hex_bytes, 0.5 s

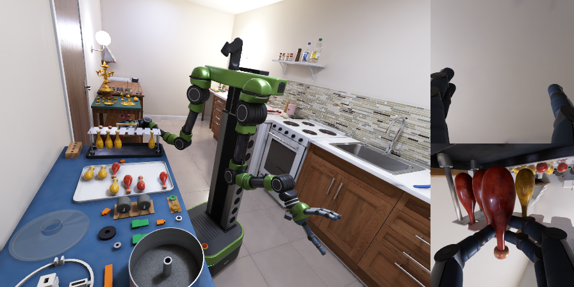R -576 525 1251, -19 1 -98, 98 2 -19, 11, tips 0 -16 144, 12 15 146, -12 7 146. L 464 484 491, 47 -8 -88, 4 100 -7, 126, tips 0 75 145, 12 -74 147, -12 -74 147. Base. Camera 652, 6 39 92, 99 -15 0

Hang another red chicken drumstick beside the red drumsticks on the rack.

82C8B09308007FB7E9FFF800800800800800800800800800800800800800800800000800800800800800800800800800800800800
